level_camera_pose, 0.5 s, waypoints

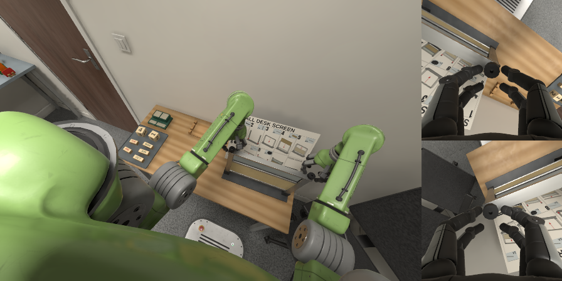R 414 619 236, 0 100 0, -73 0 68, 32, tips 19 -24 147, 18 24 147, -18 23 146, -18 -23 146. L 91 619 363, 0 100 0, -99 0 -11, 32, tips 19 24 147, 18 -24 147, -18 -23 146, -18 23 147. Base. Camera 1657, 0 85 53, 100 0 0
R604655309500600500427500568032t500500500i500500500m500500500r500500500 L523655341500600500401500489032t500500500i500500500m500500500r500500500 B500500500

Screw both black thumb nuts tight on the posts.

R599655310500600500406500465032 L519655338500600500465500406031t500499499i500499500m500501500
